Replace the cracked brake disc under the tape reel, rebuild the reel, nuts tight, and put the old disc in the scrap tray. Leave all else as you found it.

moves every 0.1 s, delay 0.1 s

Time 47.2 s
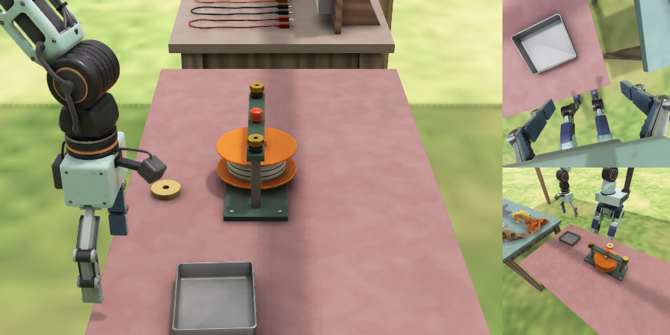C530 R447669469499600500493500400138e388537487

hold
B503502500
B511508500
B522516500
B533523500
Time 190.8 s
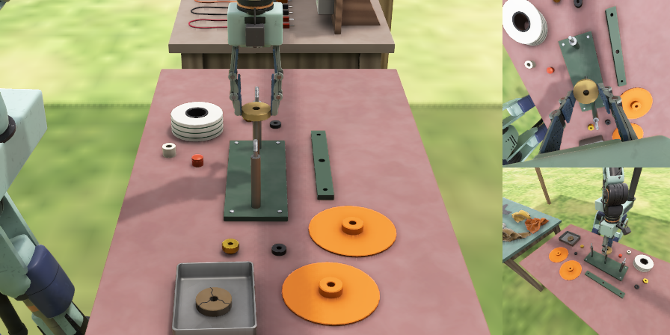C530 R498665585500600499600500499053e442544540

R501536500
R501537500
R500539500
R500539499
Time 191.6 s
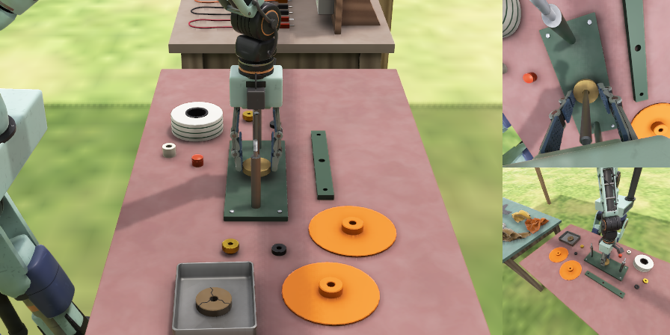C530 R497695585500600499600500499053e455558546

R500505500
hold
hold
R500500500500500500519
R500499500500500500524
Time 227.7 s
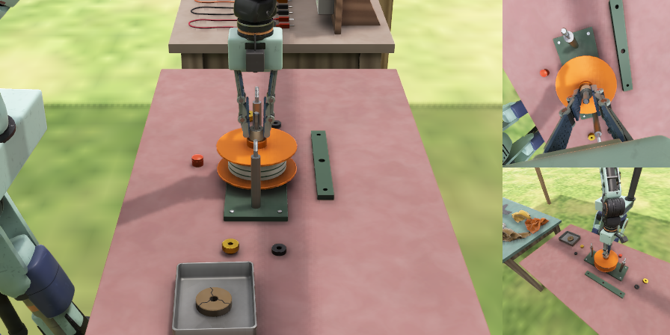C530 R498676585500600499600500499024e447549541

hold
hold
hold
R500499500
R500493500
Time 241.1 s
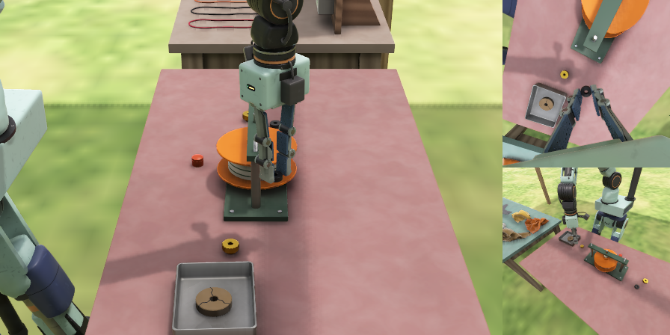C530 R505665534501600499574500567023e439544508

R488478541500489501500
R488489545501490501500
R489501540501492501500
R491508532500494500500
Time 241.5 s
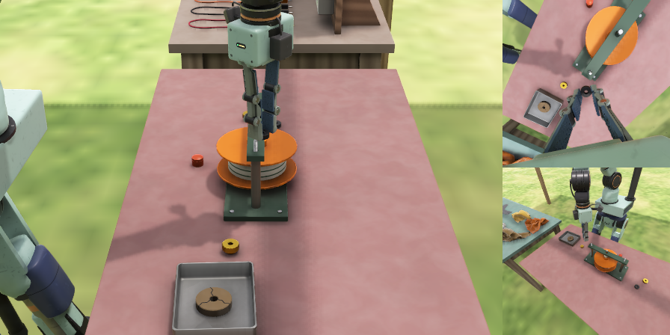C530 R499657551501600500563500578023e434539515

R495512518500497500500
R498511507
R500507501
hold
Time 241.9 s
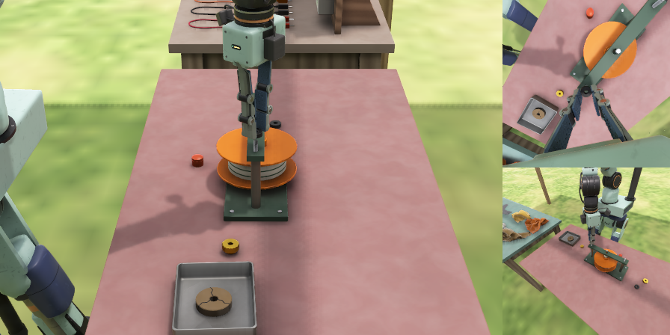C530 R497661558500600499560500580023e437541518

hold
hold
R501503499
R501508499
R500512500
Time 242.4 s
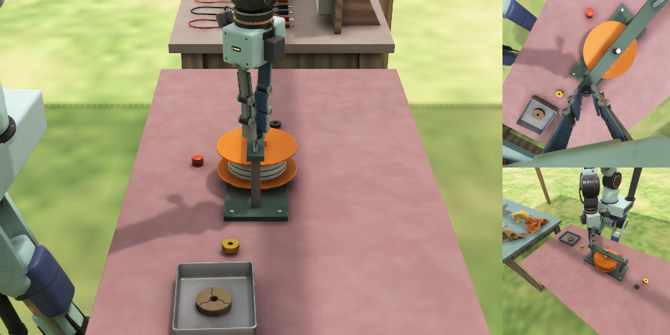C530 R497662558501600499560500580023e437541518

R500514500
R500513500
R500509500
R500505500
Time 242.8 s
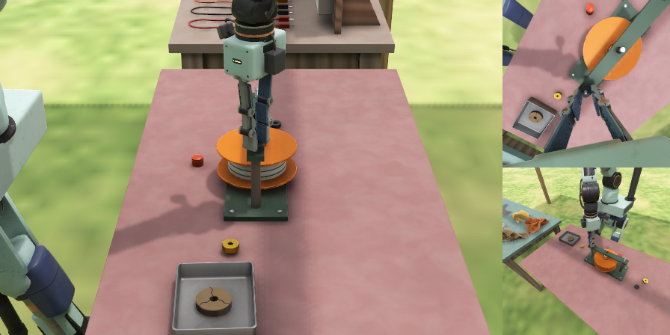C530 R498667558500600499560500580023e440543518

hold
R500501500
hold
R500501500500500500517
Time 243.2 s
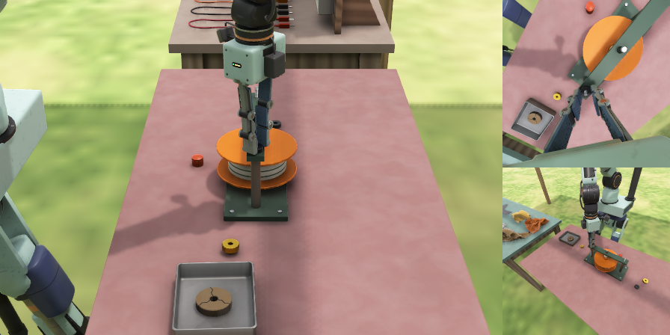C530 R498668558501600500560500580023e441543518

R500500500
R500499500500500500520
hold
R500498500
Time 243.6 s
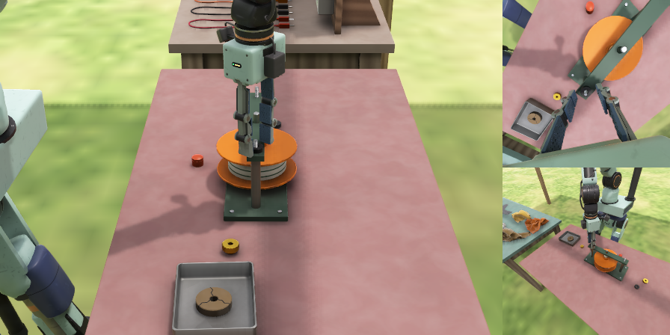C530 R498668558501600500560500580046e440543518

R500493500500499500500
R500487499500498500503
R498479494500497500500
R495477487500496500500
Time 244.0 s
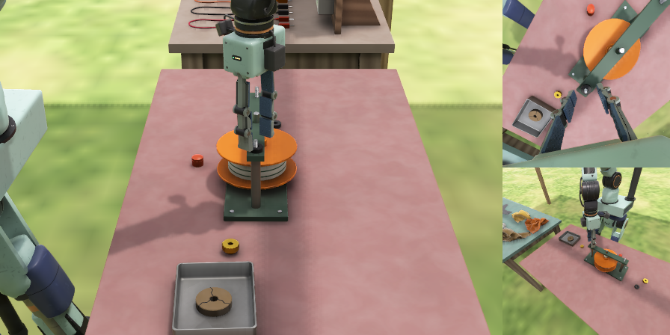C530 R497664558501600500558500581049e439542518

R489485475500496500500
R485498463500496500500
R484511457500496500500
R485521458500496501500e493501479
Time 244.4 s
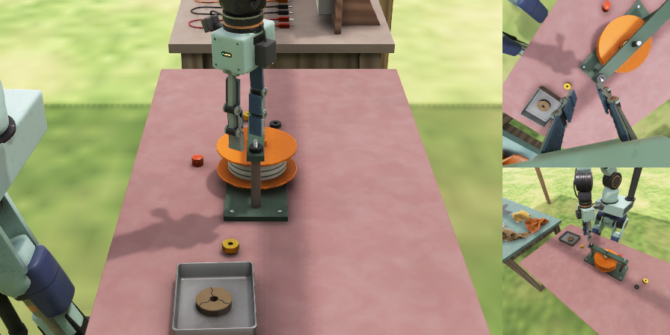C530 R493660545501600500553499585049e430537514

R487530465500496501500e503507480
R489539470499496500500e511512483
R492545479499496500500e519516487
R495547486500496500500
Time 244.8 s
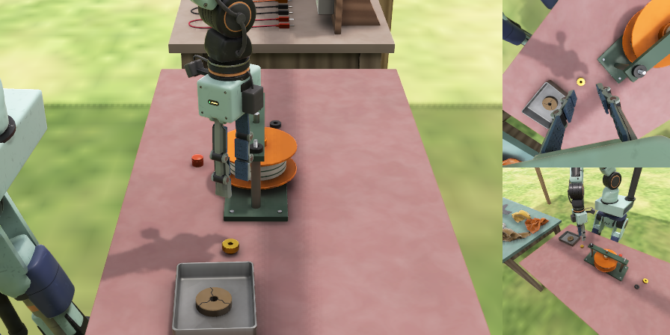C530 R488674530501600500547500588049e431540505

R498542492500497500500
R498535496499498500500
R499523499
R500514500
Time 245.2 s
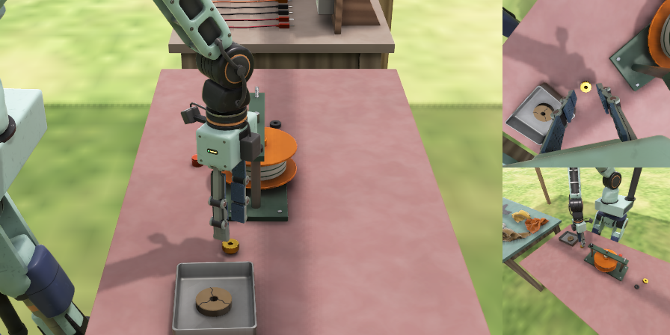C530 R486691528500600500544500590049e441548502

R500506500500499499500
hold
R500500500500500500500
hold
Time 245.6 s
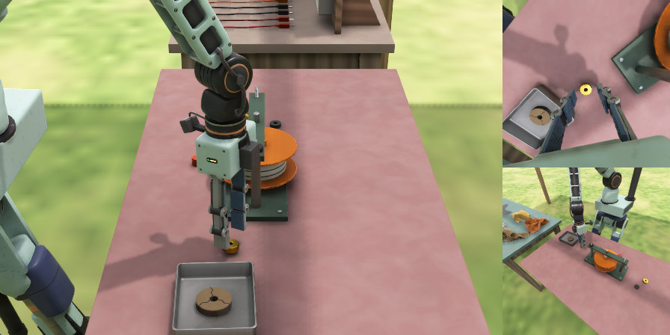C530 R486694528501600500543500590049e443550503

R500501500
R500506499
R500512499
R501514500
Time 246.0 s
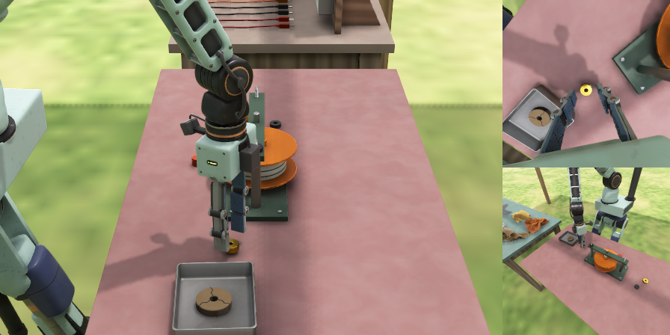C530 R486695527501600500543500590049e444551503

R500512500
R500507500
hold
hold
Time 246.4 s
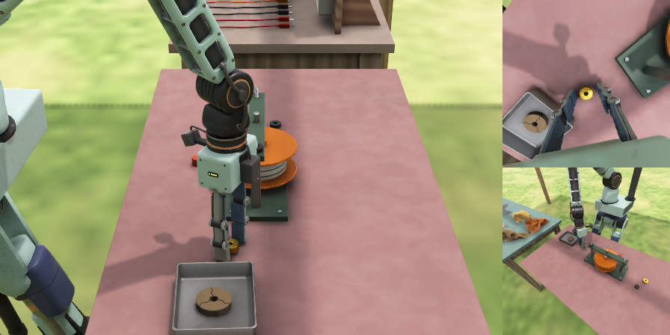C530 R486700527501600500543500590049e447554504

R500500500500500500460
R500500500500500500460
R500500500500500500460
R500500500500500500460
R500500500500500500470
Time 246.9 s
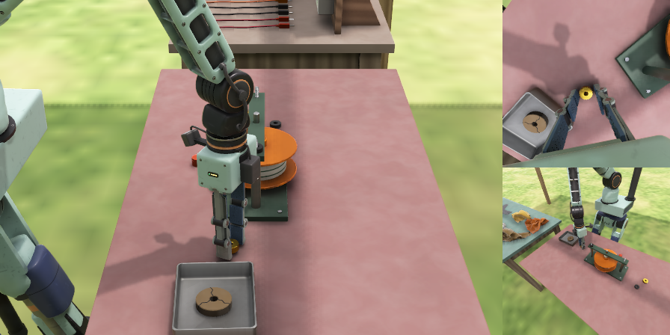C530 R486700527501600500543500590030e447554504

hold
hold
hold
hold
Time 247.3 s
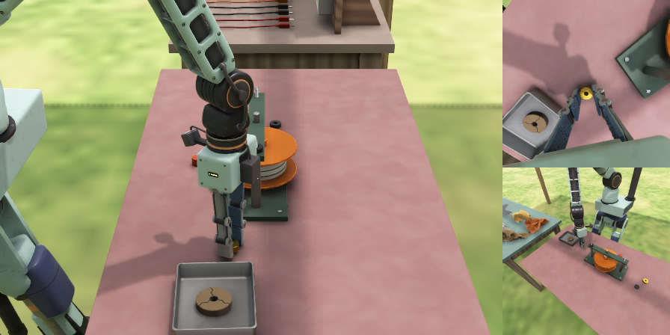C530 R486700527501600500543500590026e447554504

hold
R500493500500497500500
R500485500500492500500
R500472500500488500500
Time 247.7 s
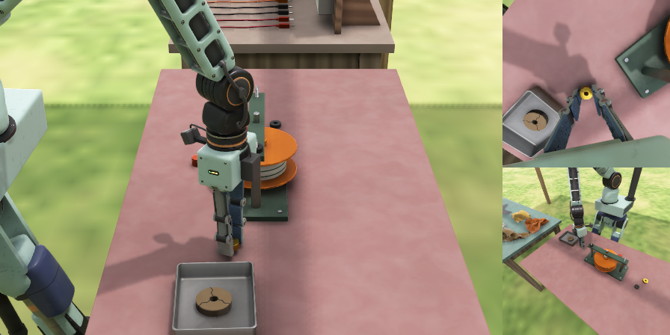C530 R487698527501600500540500592026e447553503

R500461501500485500500
R501453504500484500500
R502451508500484501500
R504450513500483501500
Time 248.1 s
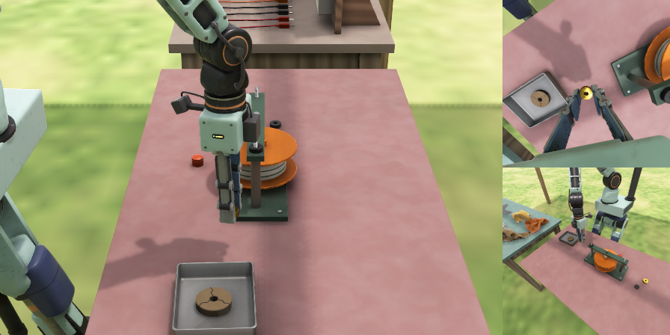C530 R487680528501600500519500598026e436546500

R506453518500483501500
R510459525500484500500
R513465534501483500500
R516477541501483501500
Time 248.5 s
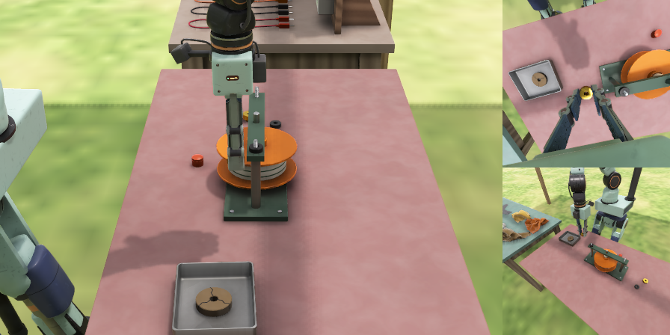C530 R490661537501600500494500600026e428539502

R517489544500484500500
R516501540500487500500
R512508532500490500500
R507512518
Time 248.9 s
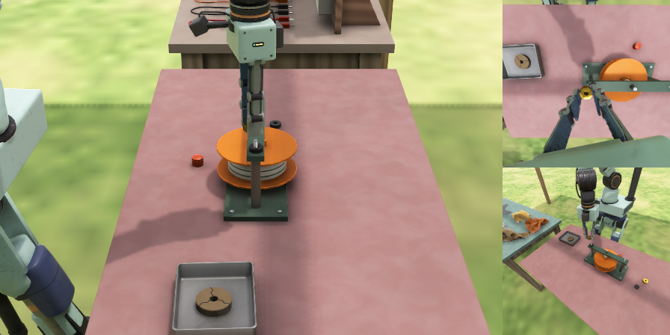C530 R496657555500600500472500596026e436543506

R502511506501499499500
R500506501
hold
hold
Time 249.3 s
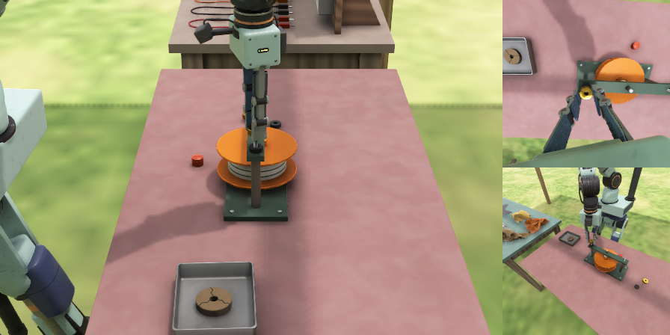C530 R497661558501600501470500595026e440546508

hold
R500501500
R501503500
R501506500
R500507500
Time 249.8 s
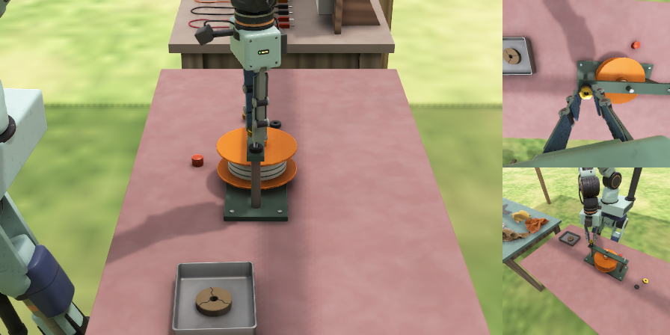C530 R498662558501600501470500595026e441546508

R499507500
R500506500
hold
hold
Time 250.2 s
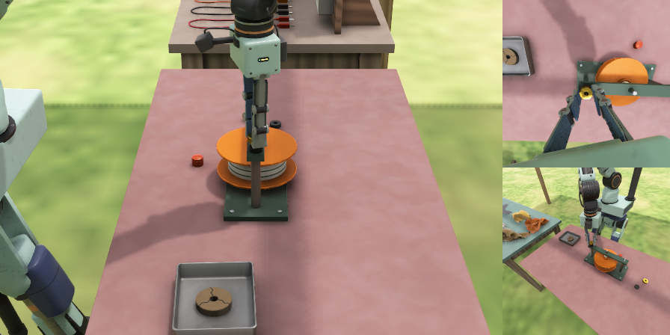C530 R497665558501600501470500595026e442547508

R501501500
R501502500
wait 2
R501502500500517500500
R501502500500535500500
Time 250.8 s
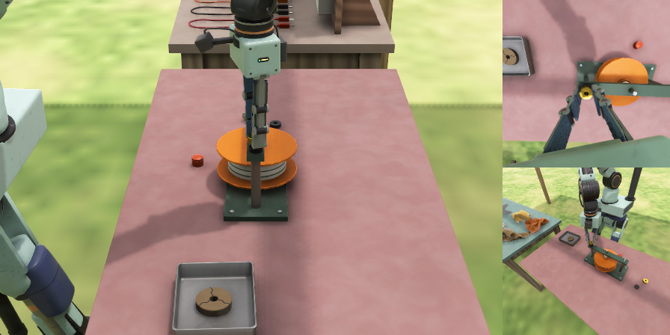C530 R497665558501600501470500595026e442547508

R501502500500545500500
R501502501500550500500
R501502501500553500500
R501502501500553500500
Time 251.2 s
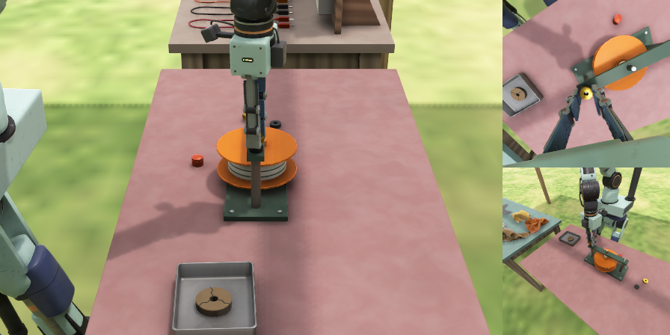C530 R497665558501600500530500595026e440544515

R501502501501553500500
R501502501501553500500
R501501501501553500500
R501501501501552500500
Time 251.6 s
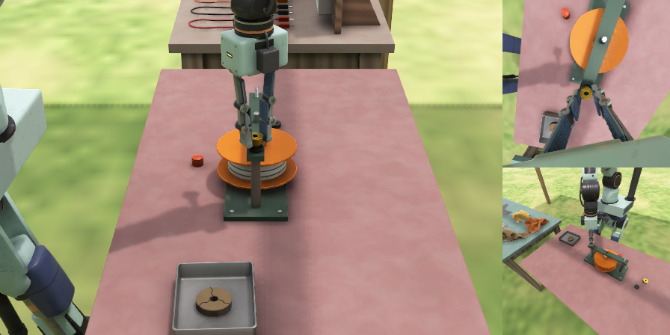C530 R497665558500600499589500546026e438541522

R501501501501553500500
R502501502501552500500
R502501502501552500500
R502501502501553500500
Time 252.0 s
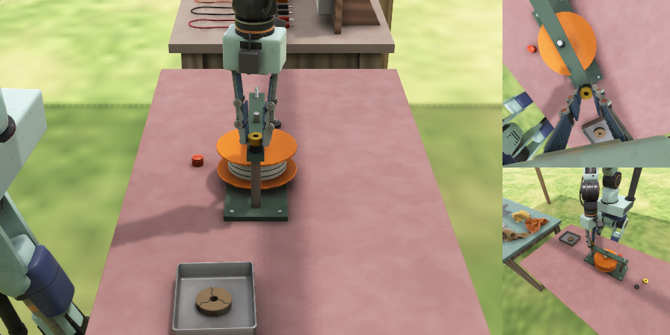C530 R497665558500600499596500471026e436539529

R502501502501552500500
R502501502501552500500
R502501502501553500500
R502501502501553499500
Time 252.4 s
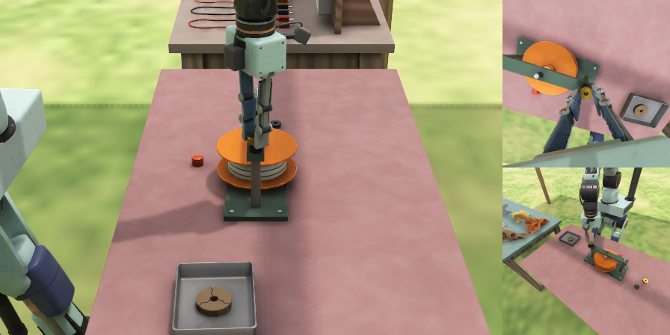C530 R497665558499600499547499412026e435538535

R502501502501552499500
R502501502501553500500
R502501501501553499500
R502501501501553499500
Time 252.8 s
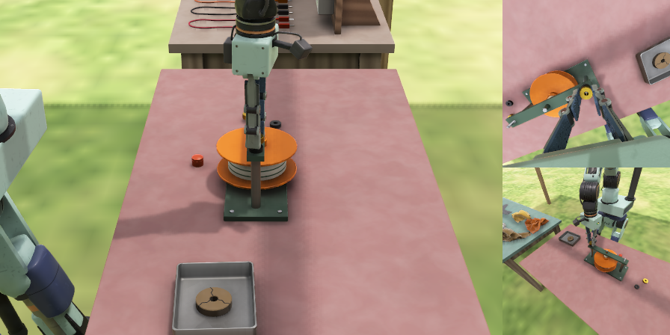C530 R497665558498600499472499404026e434538540

R502501501501552499500
R502500501501552499500
R502500501501552499500
R502499501501552499500
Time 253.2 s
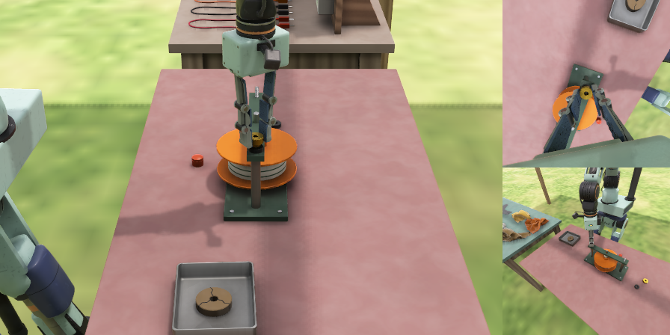C530 R497665558499600500412499453026e432538546

R502499501501552499500
R501499501501553499500
R501498501501553499500
R501498501501552499500
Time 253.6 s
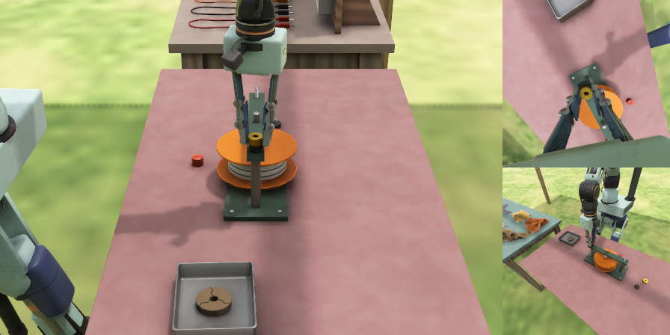C530 R497665558499600500404499529026e431538551

R501497501500552499500
R501497501500551500500
R501497500501544500500
R501496500500535499500
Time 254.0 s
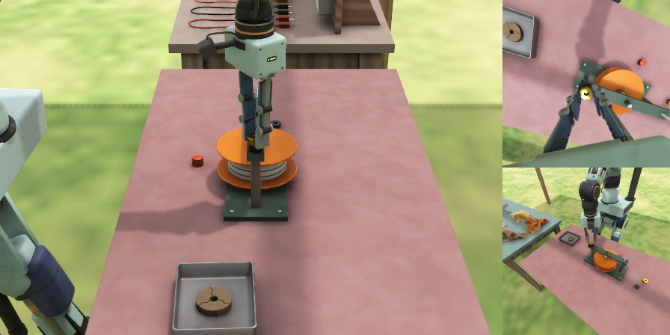C530 R497665558500600500451500587026e429539557

R501496501500521500500
hold
hold
hold
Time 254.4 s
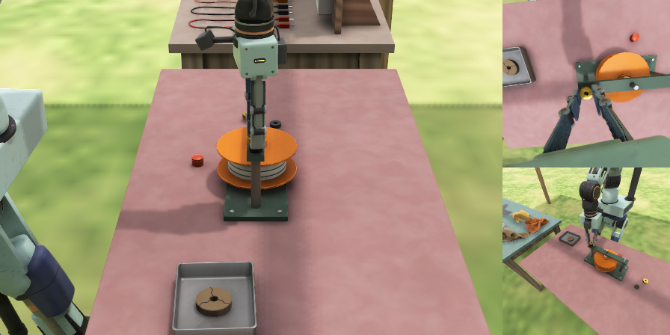C530 R497665557500600500483500599026e428540561

R501498501501499499510
R501499501500496499500
R500501500500482500500
R500502500500466500500
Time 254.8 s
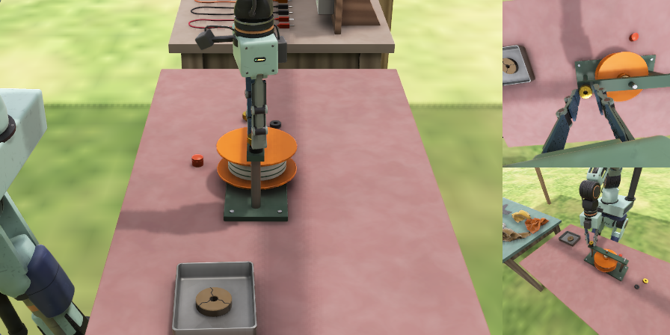C530 R498665558501600500481500598037e428540560

R500500499500455500500
R499499500500451500500
R499500500500449500500
R499500500499449500500
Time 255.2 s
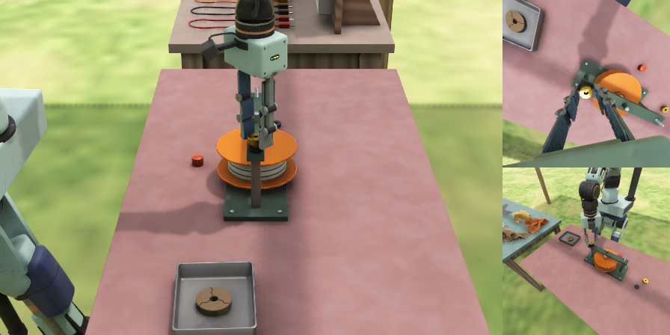C530 R498665558500600501428500569036e430539555

R500500500500448499500
R500500500500448499500
R500500499500449500500
R500500500500448500500
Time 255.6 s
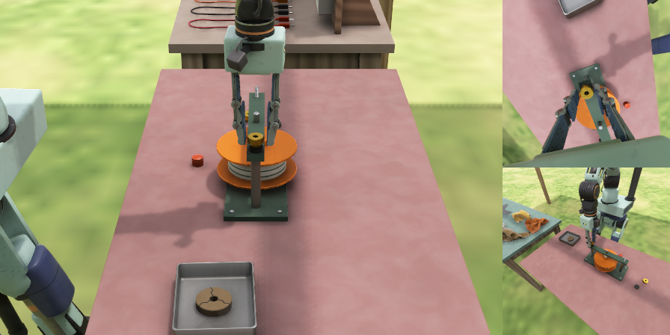C530 R497665558500600501400500498036e431538549

R500500500500449500500
R500500500499448500500
R500500500499449500500
R500500500500448500500
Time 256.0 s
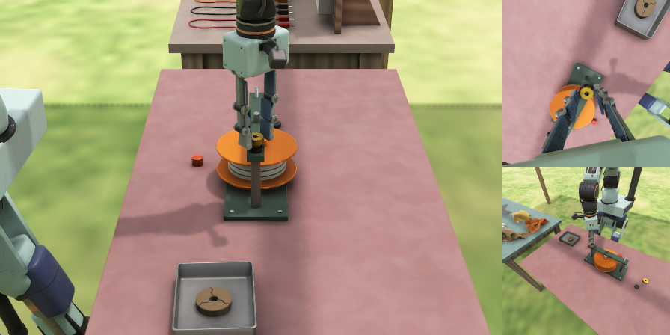C530 R497665558499600500431500428036e433538544

R500499500500448500500
R500500500500448500500
R500500500500448500500
R500500500500449500500
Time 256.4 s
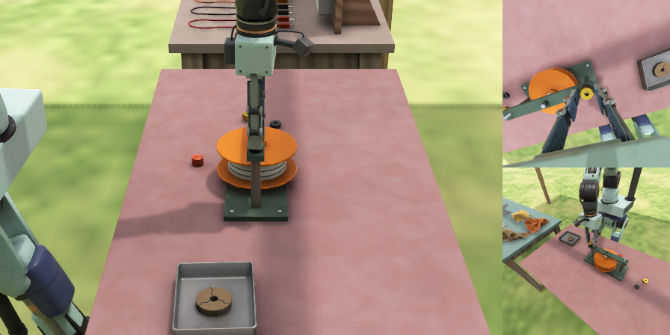C530 R497665558499600500502500400036e434538539

R500500500500448500500
R500500500500448499500
R500500500500448499500
R500500500499448500500
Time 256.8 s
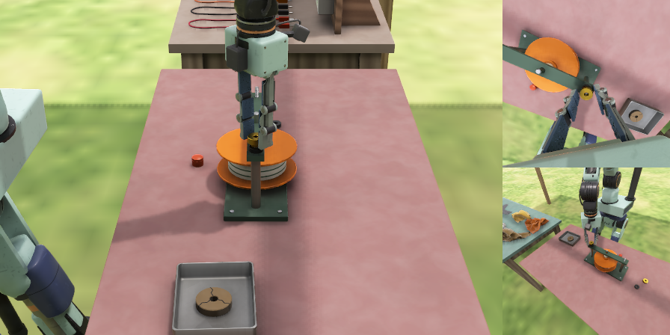C530 R498665558500600499572500430036e435538533

R500500500499449500500
R500500500500448500500
R499500499500448500500
R500500499500448500500
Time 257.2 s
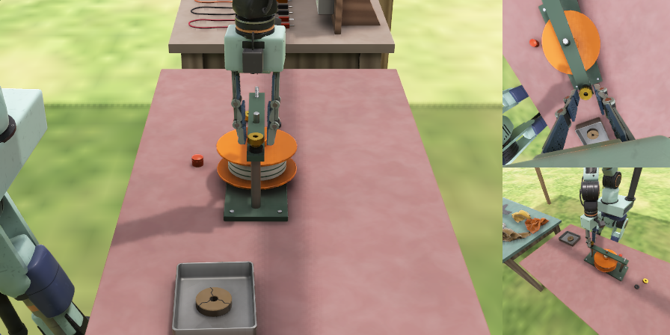C530 R498665558500600499600500501036e437539527

R500500500500449500500
R500500500500449500500
R500500500499448500500
R500500500500449500500
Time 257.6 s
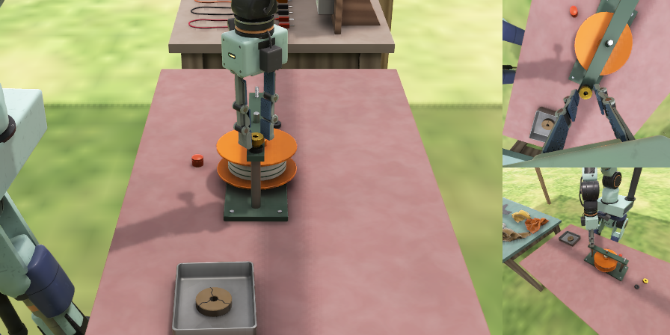C530 R497665558500600500570500572036e438541520

R499501500500450500500
R500500500500449500500
R500500501500455500500
R500500500500465500463
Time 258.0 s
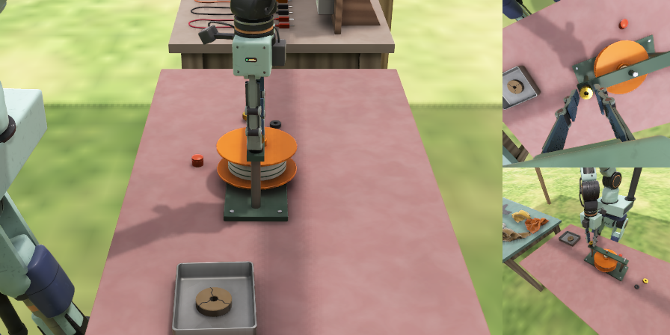C530 R497665558501600500500500600036e440544513

R499501500500479500500
R500500500
R500500500500499500500
R500500500500503500500
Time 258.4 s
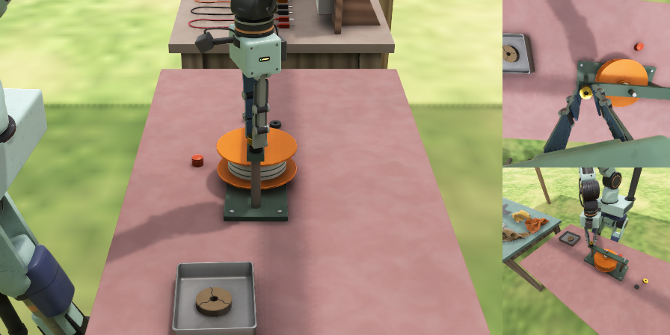C530 R497665558501600500466500594027e442546510

R500500500500518500500
R500500500500535500500
R500500500500545500500
R500500500500549500500
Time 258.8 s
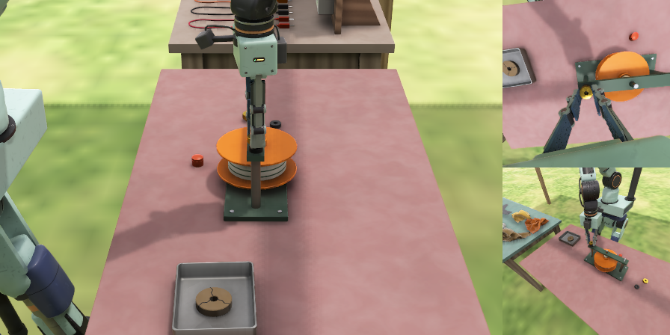C530 R497665558501600500493500600026e441544513

R500500500500551500500
R500500500501552500500
R500500501501552500500
R500500501501552500500
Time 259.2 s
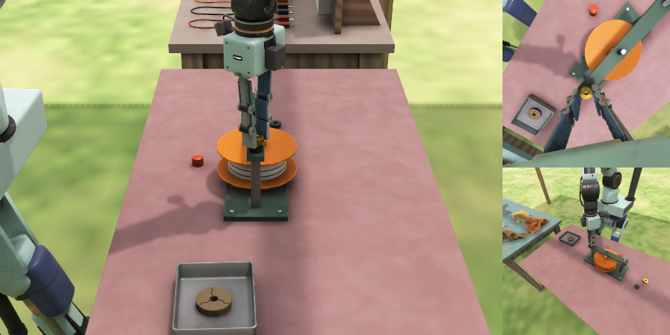C530 R497665558500600499564500577026e438541520

R500500501501552500500
R500500501501552500500
R501500501500552500500
R501500501500551500500
